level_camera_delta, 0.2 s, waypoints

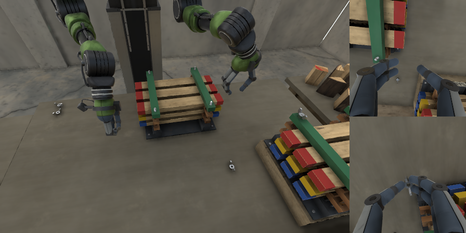R -207 506 379, 1 100 1, -9 -1 100, 8, tips 0 -14 145, 12 11 146, -12 12 147. L 240 412 507, 0 100 0, 98 0 19, 38, tips 0 28 145, 12 -27 146, -12 -27 146. Base. Camera 629, 2 75 66, 100 -3 0

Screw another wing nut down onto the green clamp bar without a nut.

R499500500500500500492t500505498i500495498m500494498 L499500500500500500501t500500500i500500500m500500500 B537541500
